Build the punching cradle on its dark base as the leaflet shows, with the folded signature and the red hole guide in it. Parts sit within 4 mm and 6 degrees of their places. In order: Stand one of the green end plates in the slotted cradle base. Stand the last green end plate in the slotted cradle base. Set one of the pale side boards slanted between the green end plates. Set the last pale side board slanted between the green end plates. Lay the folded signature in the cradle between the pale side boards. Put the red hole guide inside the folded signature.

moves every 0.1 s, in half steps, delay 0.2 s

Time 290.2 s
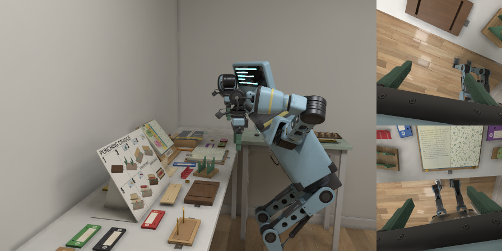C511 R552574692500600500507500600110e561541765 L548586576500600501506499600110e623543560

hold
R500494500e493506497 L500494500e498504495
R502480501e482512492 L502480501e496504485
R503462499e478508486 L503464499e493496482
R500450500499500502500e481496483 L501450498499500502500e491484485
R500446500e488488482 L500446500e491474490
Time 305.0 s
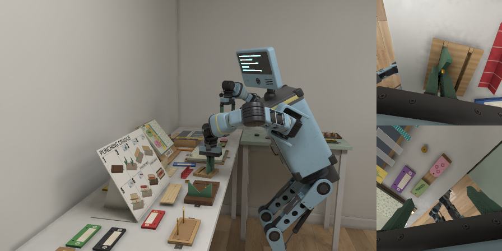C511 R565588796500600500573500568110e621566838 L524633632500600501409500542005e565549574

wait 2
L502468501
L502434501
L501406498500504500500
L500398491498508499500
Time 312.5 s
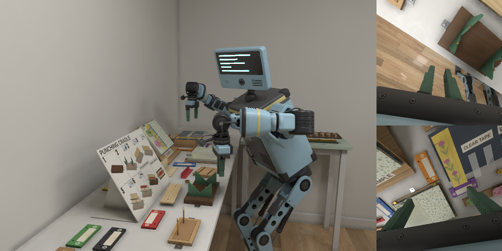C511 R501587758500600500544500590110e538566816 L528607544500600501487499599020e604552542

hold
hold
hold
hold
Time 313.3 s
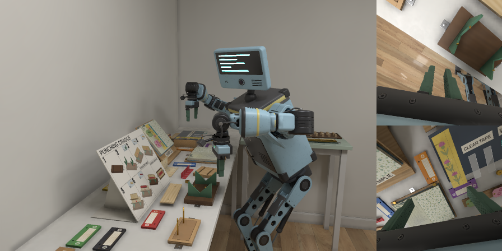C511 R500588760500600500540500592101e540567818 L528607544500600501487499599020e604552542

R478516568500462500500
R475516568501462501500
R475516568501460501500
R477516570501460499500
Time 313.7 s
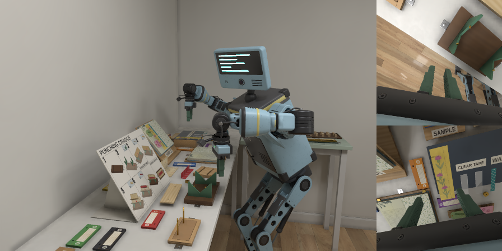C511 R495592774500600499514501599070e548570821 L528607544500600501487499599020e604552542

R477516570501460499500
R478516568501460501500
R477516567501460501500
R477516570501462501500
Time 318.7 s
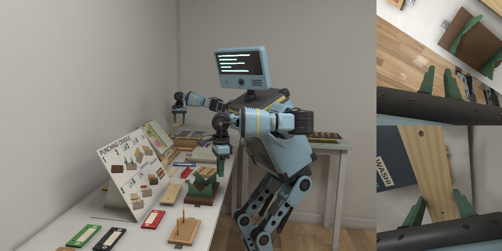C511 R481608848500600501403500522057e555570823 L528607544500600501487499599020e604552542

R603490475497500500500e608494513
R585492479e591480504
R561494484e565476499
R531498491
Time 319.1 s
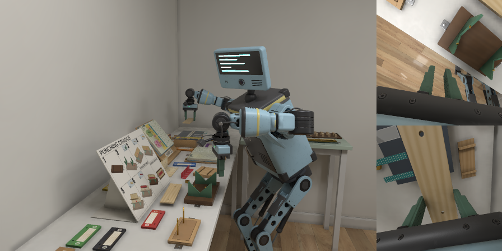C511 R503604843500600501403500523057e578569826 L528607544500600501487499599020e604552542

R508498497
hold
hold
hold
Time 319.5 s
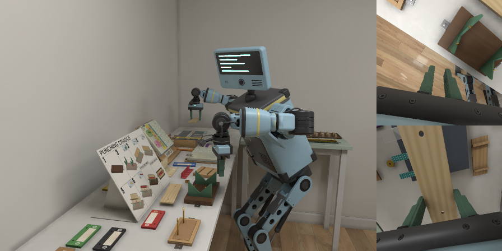C511 R509603842500600500403500523057e582567826 L528607544500600501487499599020e604553542

B500502501
B502507504
B504512507
B505516509
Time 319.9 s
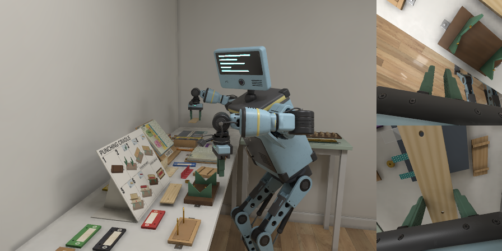C511 R508604841500600500402500522057e581567825 L529607543500600501486499599020e605553541

B506521512
B507525514
B508528517
B509531518
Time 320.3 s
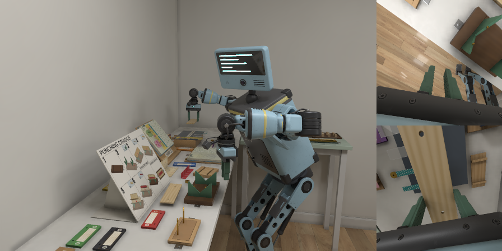C511 R503603828500600500402500519057e577567815 L534607531500600501483499599020e610553532

B509534520
B510536520
B511537522
B511538522
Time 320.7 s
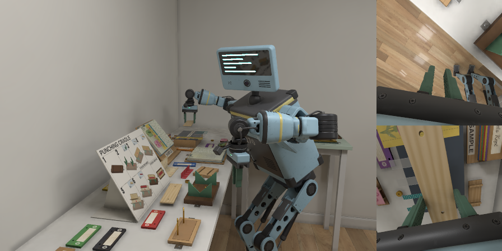C511 R496603806500600500401500513057e570567798 L543607512500600501477499597020e620553517

B510538522
B510537522
B510536521
B510535520
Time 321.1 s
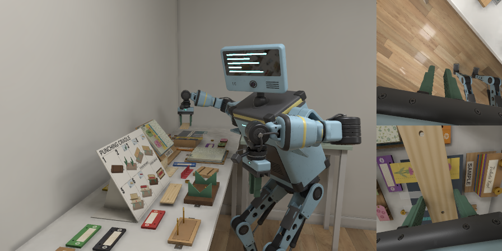C511 R489603781500600500400500506057e563567778 L556607490500600501471499596020e632553501

B510533519
B509530518
B507526515
B506522513
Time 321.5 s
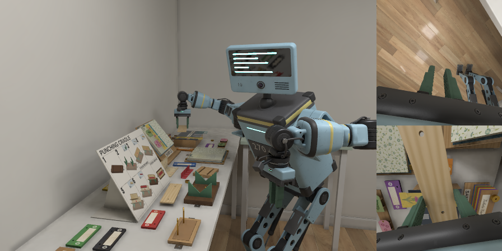C511 R484603759500600500400500501057e558567760 L568607472500600501465499594020e643553487

B505518511
B504514508
B503509505
B502504502
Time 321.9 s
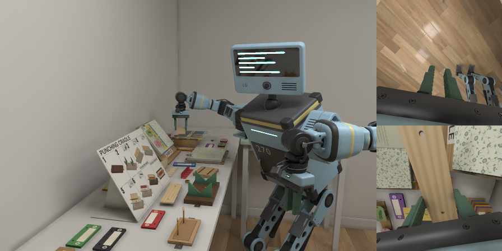C511 R482603746500600500400500497057e556567750 L575607463500600501462499593020e650553480

hold
hold
hold
hold
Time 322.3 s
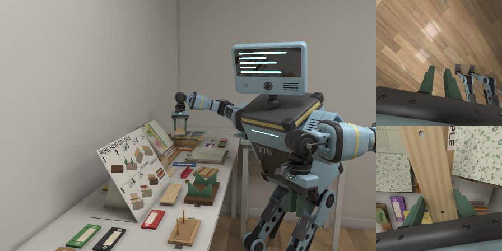C511 R482603745500600500400500497057e556567748 L575607462500600501462499592020e650553479

hold
hold
R506500468500502496500e502484499
R515500432499502491500e498468497
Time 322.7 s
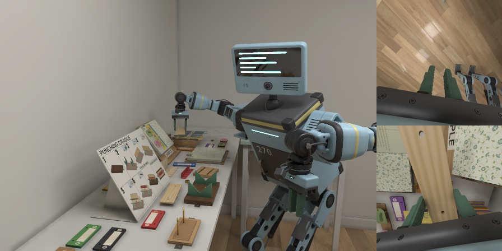C511 R482603745500600500400500497057e556567748 L576607462500600501462499592020e650553479

R522502405499504487500e494458494
R525502394498504485500e483466491
R525502390498504485500e470496492
R526502388497506483500
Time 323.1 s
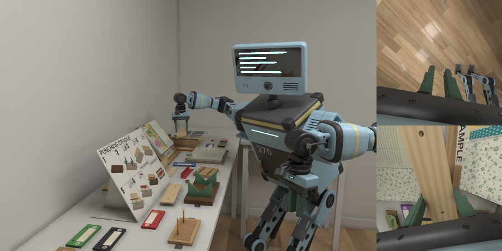C511 R486603727508600500400508500057e554560747 L576607462500600501462499592020e650552479

R525500390497506483500
R526500388498504485500
R525500387498504485500
R524500388496506486500
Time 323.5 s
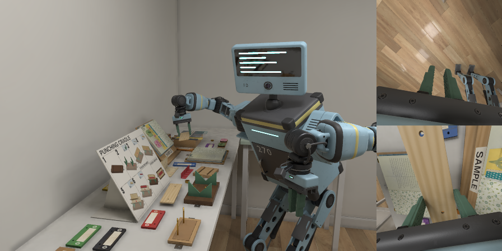C511 R491604703519598498402520503057e544562745 L576607462500600501462499592020e650552479

R525500390497506483500
R525500390497506483500
R524500388498504485500
R525500390498504485500
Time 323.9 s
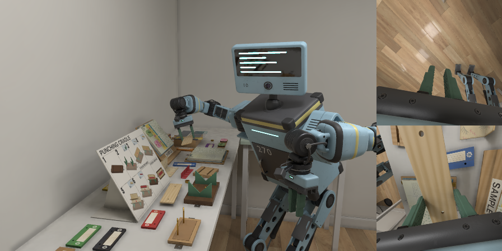C511 R496604679530595496405531507057e529568738 L576607462500600501462499592020e650552479

R525500390498506485500
R525500390498506485500e428532434
R524498388496506486500e432528426
R524496388496506486500e436526417
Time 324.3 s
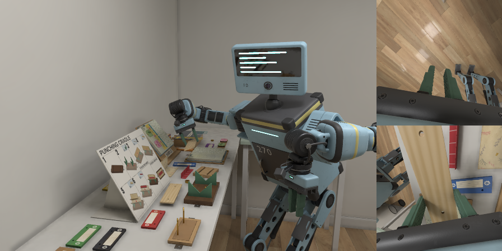C511 R502604652542591494410542510057e512576724 L576607462500600501462499592020e650553479

R524500388497504483500e442526411
R524502388497504483500e448524410
R525500390498506485500
R525498390498506485500
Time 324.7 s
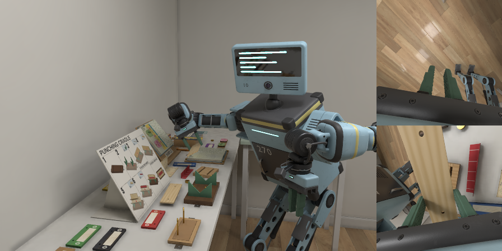C511 R506604631551586491415551512057e499582705 L576607462500600501462499592020e650552479

R525496390496506486500
R524498388498506485500
R524500388498504485500
R525502390498504485500e487508405
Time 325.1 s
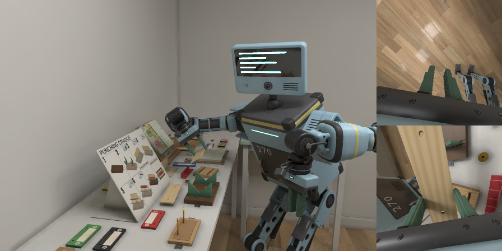C511 R511603607559580488422560515057e492586684 L576607462500600501462499592020e650552479

R524510392496506486500
R520522402497506488500
R514550426498504489500
R506570456
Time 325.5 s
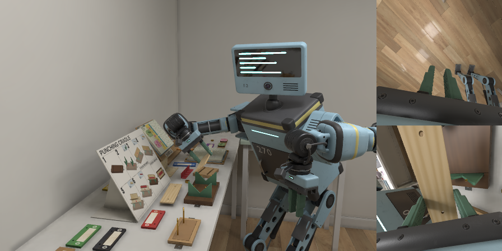C511 R516606584567573485429569517057e491589664 L576607462500600501462499592020e650553479

R501572483
R500558496
R500534500
hold
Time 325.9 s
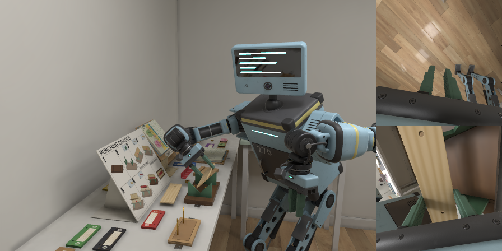C511 R517620578568571484431570517057e493596660 L576607462500600501462499592020e650553479

R498500501
hold
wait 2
R502506499499502498500
R504512500
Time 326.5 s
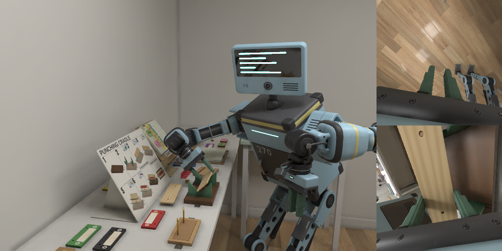C511 R517621578568571484431570517057e493597661 L576607462500600501462499592020e650553479

R506512499
R508508498
R508508498
R507508500500500500510
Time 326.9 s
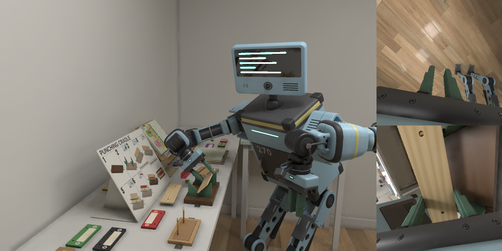C511 R518623578569571483431571517057e493599661 L576607462500600501462499592020e650553479

R504504500500500500509
hold
hold
hold
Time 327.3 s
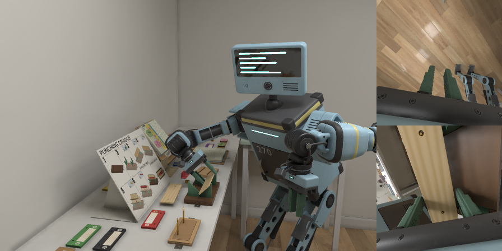C511 R519624577569571483431571517066e493599661 L576607462500600501462499592020e650553479

hold
R481476504
R463450508500498500500e490464499
R466422506499498503500
R477412500501498506504
R467430485503498517500
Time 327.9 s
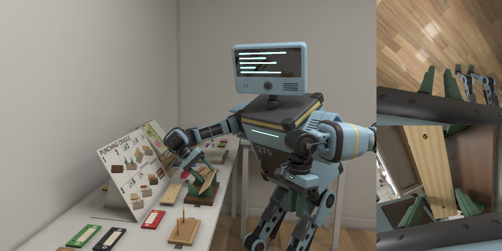C511 R515617578569571484431571517066e492593661 L576607462500600501462499592020e650553479

R452462471505498527500
R441490463507498535500
R437506461508496537500
R437512461507496535500
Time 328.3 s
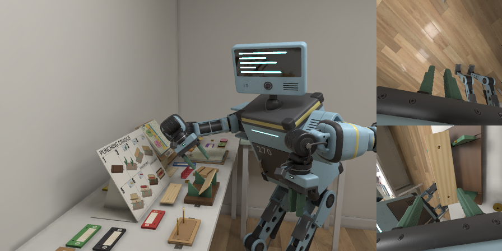C511 R504605573555583487419556517070e491582652 L576607462500600501462499592020e650553479

R437512461506496536500e510456450
R437512461507496538500
R437512461507498538500
R435518462507498538500
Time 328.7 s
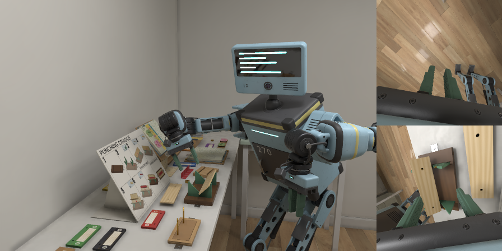C511 R492607566535594493408535517070e493573641 L576607462500600501462499592020e650552479

R435526462506496536500
R445546467505496532500
R458564474504498526500
R475568485502500515500
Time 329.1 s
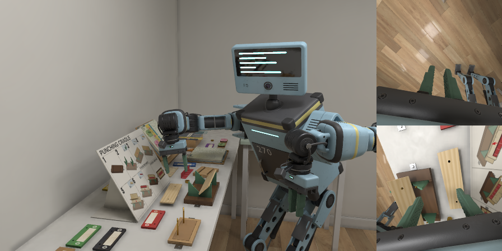C511 R479611558509600499402509516070e497570630 L576607462500600501462499592020e650552479

R491556493
R497532499
hold
hold
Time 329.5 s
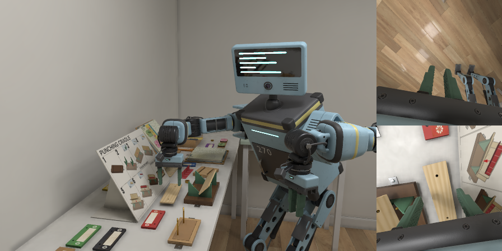C511 R475624556500600500401500515070e498576629 L576607462500600501462499592020e650553479

hold
R499528498
R499554498e501520497
R499560498
